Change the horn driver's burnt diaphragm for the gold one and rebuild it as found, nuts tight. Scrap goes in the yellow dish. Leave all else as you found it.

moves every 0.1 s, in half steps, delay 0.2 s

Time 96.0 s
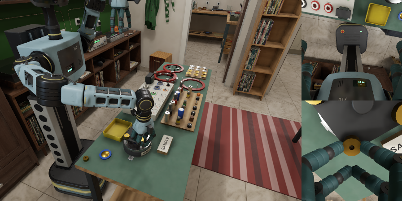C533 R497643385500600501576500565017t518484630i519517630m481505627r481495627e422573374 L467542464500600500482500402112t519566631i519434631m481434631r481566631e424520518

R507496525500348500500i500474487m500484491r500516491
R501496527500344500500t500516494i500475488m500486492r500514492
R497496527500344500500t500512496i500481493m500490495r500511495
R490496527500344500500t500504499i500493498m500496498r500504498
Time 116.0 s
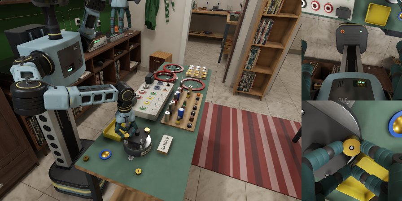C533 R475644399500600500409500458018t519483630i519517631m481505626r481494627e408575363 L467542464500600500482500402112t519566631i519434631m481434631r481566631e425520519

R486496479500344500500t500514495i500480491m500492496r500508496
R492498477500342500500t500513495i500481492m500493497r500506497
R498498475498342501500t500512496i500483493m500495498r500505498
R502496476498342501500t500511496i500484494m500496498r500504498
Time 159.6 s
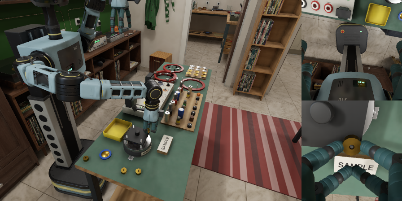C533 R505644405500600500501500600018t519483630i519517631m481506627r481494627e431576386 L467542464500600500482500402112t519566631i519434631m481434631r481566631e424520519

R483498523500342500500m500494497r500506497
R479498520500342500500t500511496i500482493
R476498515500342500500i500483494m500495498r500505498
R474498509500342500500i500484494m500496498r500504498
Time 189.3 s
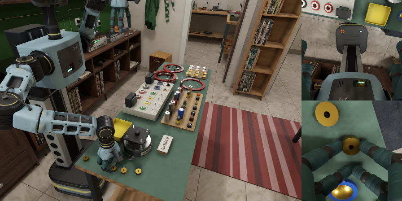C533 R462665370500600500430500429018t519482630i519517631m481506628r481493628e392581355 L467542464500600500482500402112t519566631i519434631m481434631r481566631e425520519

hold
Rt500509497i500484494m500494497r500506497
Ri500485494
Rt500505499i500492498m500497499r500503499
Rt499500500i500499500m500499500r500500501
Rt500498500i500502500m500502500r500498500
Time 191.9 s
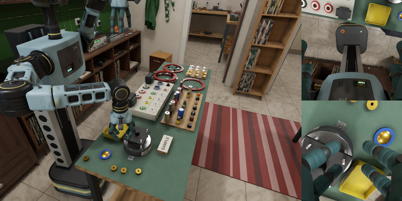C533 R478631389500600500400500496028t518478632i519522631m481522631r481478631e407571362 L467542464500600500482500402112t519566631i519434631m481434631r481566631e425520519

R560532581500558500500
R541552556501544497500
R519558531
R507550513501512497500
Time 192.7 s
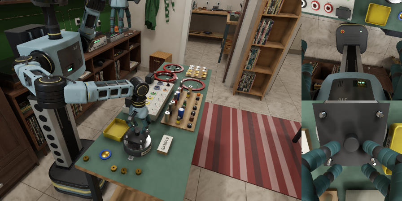C533 R490642404499600500406499535028t518478632i519522631m481522631r481478631e421575373 L467542464500600500482500402112t519566631i519434631m481434631r481566631e424520519

hold
Rt500506500i500496500m500495500
Rt500504500i500496500m500496500r500504500
Rt500504499i500493498m500493498r500506498
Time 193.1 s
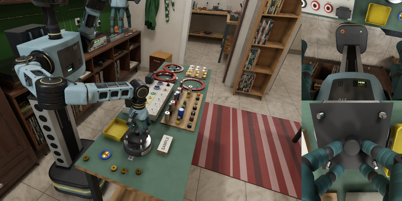C533 R490643404500600500406499535020t518483631i519519631m481518631r481482631e422576373 L467542464500600500482500402112t519566631i519434631m481434631r481566631e425520519

Rt500512495i500480492m500481492r500519492
Rt500519490i500471485m500473485r500527485
Rt500516492i500474487m500481489r500519490
Rt501516494i500475489m500487494r500513494
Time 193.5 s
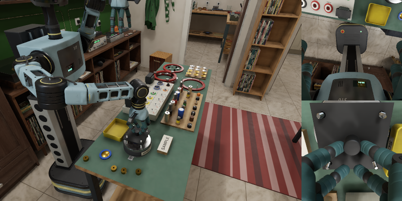C533 R490643404500600500406499535015t518485630i519517631m481505627r481494627e422576373 L467542464500600500482500402112t519566631i519434631m481434631r481566631e425520519

Rt501515494i500477489m500488494r500512494
hold
Rt500514494i500478490m500489494r500511494
Rt500513495i500479491m500490495r500510495
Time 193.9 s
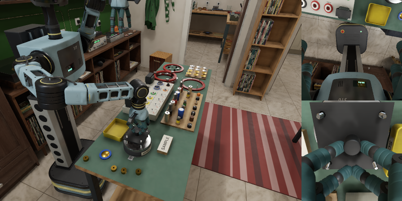C533 R490643404500600500406499535016t519485630i519517631m481506627r481494627e422576373 L467542464500600500482500402112t519566631i519434631m481434631r481566631e425520519

Ri500480492m500491496r500509496
Rt500512496i500481493m500492497r500508497
R498490501i500482493
R496482501t500511496m500493497r500507497
R496474501t500510496i500484493m500495497r500505497
R497468503t500508497i500486495m500497498r500503499
R499466503i500488495m500498499r500502499
R499468503t500507498i501488496m500499500r500501500
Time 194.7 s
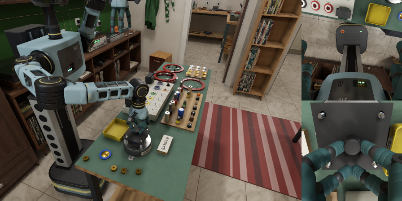C533 R490641404500600500406500535016t519485631i519517631m481506628r481494628e421574373 L467542464500600500482500402112t519566631i519434631m481434631r481566631e425520519

R499476503
Rm500498499
Ri501489496m500498499
Rt500506498i501490497m500499500r500501500
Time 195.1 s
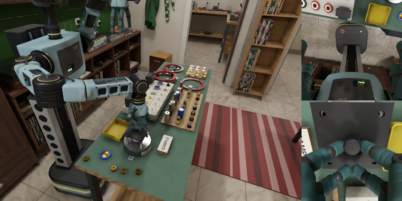C533 R490636404500600500406500535017t518484631i519517631m481507628r481493628e421573373 L467542464500600500482500402112t519566631i519434631m481434631r481566631e425520519

Ri501491497m500501500r500499500
Ri501491497
R499490509t500505498i501492497m500501500r500499500e507490508
R504476524i501491497
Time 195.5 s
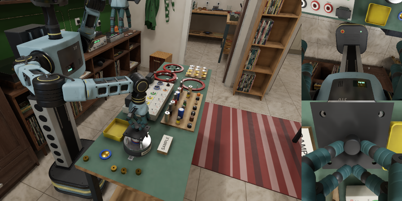C533 R490636404500600500406499535017t518484631i519517631m481507628r481492628e421573373 L467542464500600500482500402112t519566631i519434631m481434631r481566631e425520519

R511464549t500506498i501490497m500499500r500501500
R519462578t500507498i501488496m500497499r500503499
R526472605t500508497i501487495m500496498r500504498
R530488623i501488496m500497499r500503499
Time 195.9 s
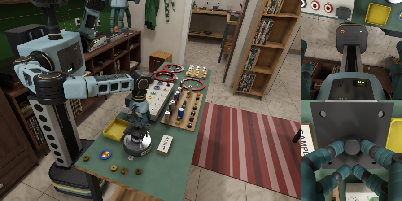C533 R492633409500600500406500535017t518484631i519517631m481508628r481492628e424570376 L467542464500600500482500402112t519566631i519434631m481434631r481566631e425520519

R530512629t500507498i501489496m500498499r500501499
R529538625499500498500i501489496m500499500
R524570606t500506498i501489496
R518598576i501489496r500501500
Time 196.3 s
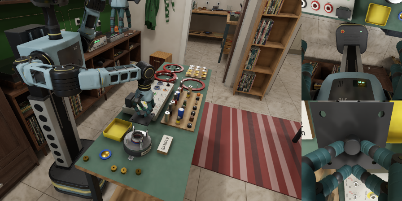C533 R497632428499600500406499535017t518484631i519517631m481507628r481493628e433571390 L467542464500600500482500402112t519566631i519434631m481434631r481566631e425520518

R510616545i501490496m500500499
R503618520t500506498i501490497m500501500r500500501
R498606507i501491497
R496584501i501490497
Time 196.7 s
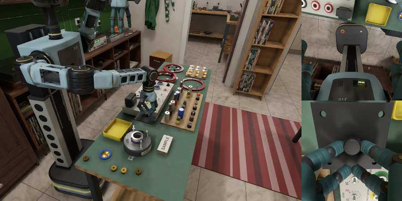C533 R500647440499600500406499535017t518484631i519517631m481507628r481492628e438580399 L467542464500600500482500402112t519566631i519434631m481434631r481566631e425520518

R496560499i501490496
R497536499t500505498i501491496
R498520501i501491497r500499500
R498510501i501492497
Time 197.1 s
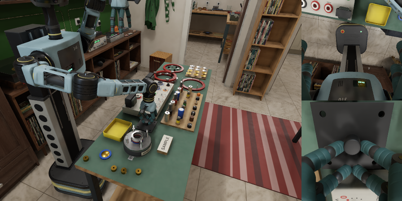C533 R500661440500600500406500535017t518484631i519517631m481508628r481492629e438586401 L467542464500600500482500402112t519566631i519434631m481434631r481566631e425520519

Rt500506498i501490497m500499500r500501499
Rt500507498i501488496m500497499r500503498
Rt500508497i501487495m500496498r500504498
Ri502487495
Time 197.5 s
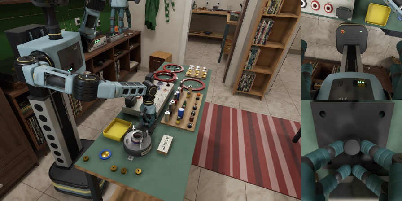C533 R500663440500600500406500535016t518484631i519517631m481506628r481493628e438586401 L467542464500600500482500402112t519566631i519434631m481434631r481566631e425520519

Ri502488496
Ri502487496
Rt500506498i501490497
Rt500502500i500496499m500499500r500501500
Rt500499500i500501500m500501500r500499500
Rt500497500i500503500m500503500r500497500
Rt500495500i500505500m500505500r500495500
Rt500494500i500506500m500510502r500490502
Rt500497500i500502500m500511503r500490502
Rm500509503r500491502
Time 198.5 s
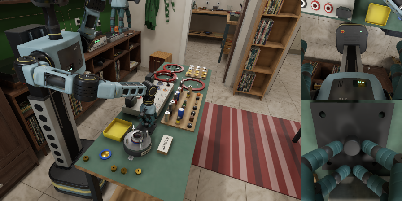C533 R500663440500600500406500535027t518479631i519522631m481511628r481488629e438587401 L467542464500600500482500402112t519566631i519434631m481434631r481566631e425520518

Rm500506502
Rm500504501
R498494501r500498501
R498478501
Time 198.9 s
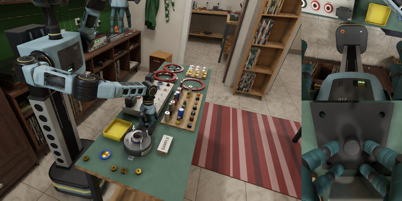C533 R500663440500600500406500535028t518478631i519522631m481520631r481479630e438587401 L467542464500600500482500402112t519566631i519434631m481434631r481566631e425520519

R498456501t500494500i500506500m500507500r500493500
R497428499500506500500t500488500i500512500m500513500r500488500
R495406493500514500500r500489500
R488396472500528500500
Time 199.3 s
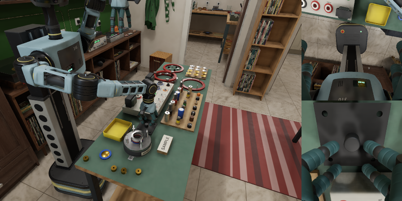C533 R500658440500600500406500535038t518472631i519527631m481527631r481474631e438584400 L467542464500600500482500402112t519566631i519434631m481434631r481566631e425520519

R482396449500542500500
R476410419501552502500r500498500e468448433
R469426401501556502500
R466444385501556502500
